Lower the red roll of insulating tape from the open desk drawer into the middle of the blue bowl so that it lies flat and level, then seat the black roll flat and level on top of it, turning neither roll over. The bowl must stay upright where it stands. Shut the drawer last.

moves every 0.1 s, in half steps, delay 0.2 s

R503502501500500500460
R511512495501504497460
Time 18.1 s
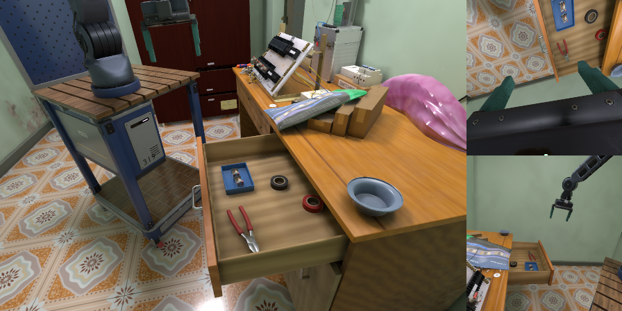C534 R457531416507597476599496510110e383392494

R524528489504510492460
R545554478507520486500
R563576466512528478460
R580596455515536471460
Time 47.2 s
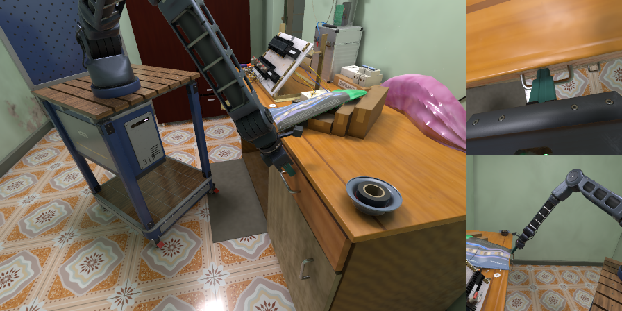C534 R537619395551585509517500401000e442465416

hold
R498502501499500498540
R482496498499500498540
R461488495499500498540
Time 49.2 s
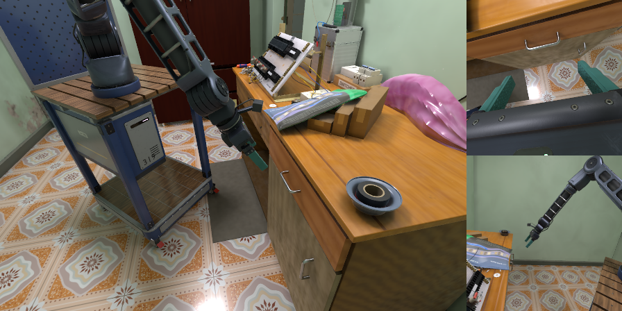C534 R510596390552585509517500402110e418442416

hold
hold
hold
hold
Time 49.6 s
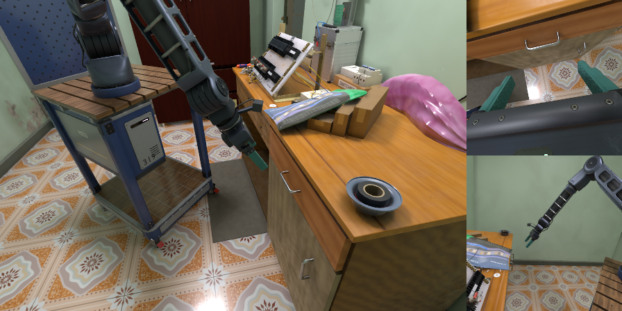C534 R510596390552585509517500402110e418442416

done
